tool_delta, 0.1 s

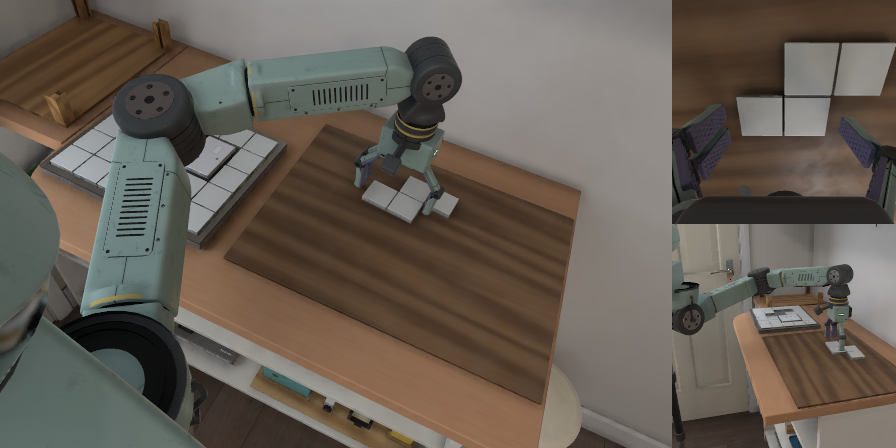R 168 612 575, 0 100 0, 86 0 -51, 113. Base. Camera 644, 8 77 63, 99 -11 0

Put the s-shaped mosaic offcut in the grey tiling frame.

R500500503
